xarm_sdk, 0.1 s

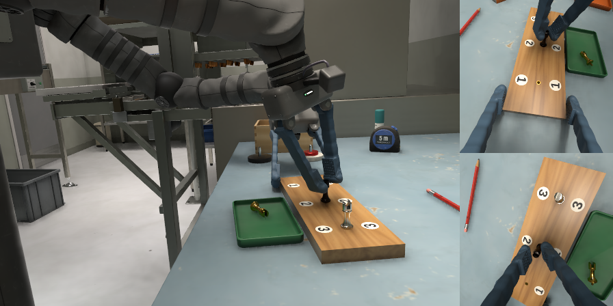R 709 101 837, 25 12 -96, -58 -77 -25, 17. L 657 223 802, 28 -65 -71, -92 -40 0, 100. Camera 778 -446 1009, -37 90 -22, 93 37 -7
right.set_servo_cartesian([708.5, 101.0, 836.9, -165.2, -7.2, -38.7])
right.set_gripper_position(119)
left.set_servo_cartesian([656.6, 223.4, 802.1, 179.8, -45.2, -66.2])
left.set_gripper_position(688)

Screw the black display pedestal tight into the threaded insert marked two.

right.set_servo_cartesian([708.5, 101.1, 836.9, -163.3, 2.4, -71.8])
right.set_gripper_position(57)
left.set_servo_cartesian([656.6, 223.5, 801.7, 179.8, -45.2, -66.2])
left.set_gripper_position(624)
